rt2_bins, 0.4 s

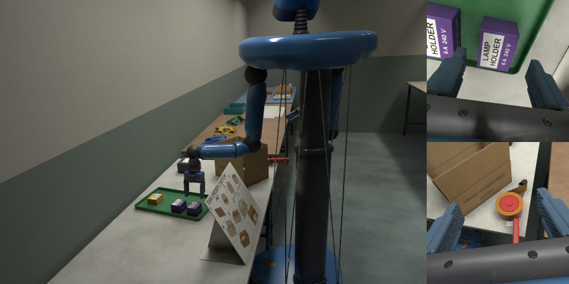R 411 -138 325, 18 87 -45, 98 -19 2, 94. L 10 589 102, -14 10 -99, -59 -81 0, 77. Base. Camera -1455 800 850, 93 -21 -30, -24 -97 -7

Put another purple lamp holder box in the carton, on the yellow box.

0 128 128 128 128 128 128 0 122 132 96 128 128 128 47 128 128 128
